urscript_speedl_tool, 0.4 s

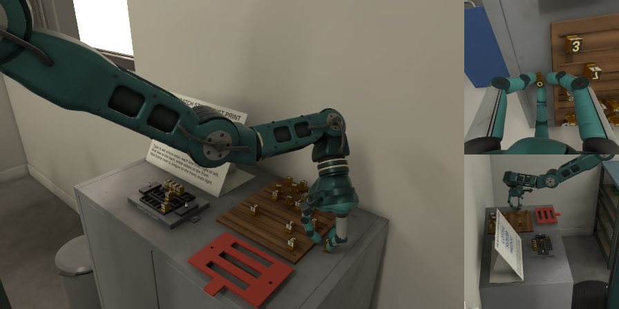R 204 495 605, 0 100 0, -20 0 98, 22, tips 0 -20 152, 16 9 152, -17 10 152. Base. Camera 1426, 0 43 90, 100 0 0

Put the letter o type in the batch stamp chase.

speedl(in_tool([-0.001, -0.001, 0.002, 0.00, 0.00, 0.00]), a=5)
rq_move(225)
set_thumb([0.000, 0.012, -0.002])
set_index([-0.011, -0.005, 0.000])
set_middle([0.009, -0.006, 0.000])
set_base([0.000, 0.000, 0.000])
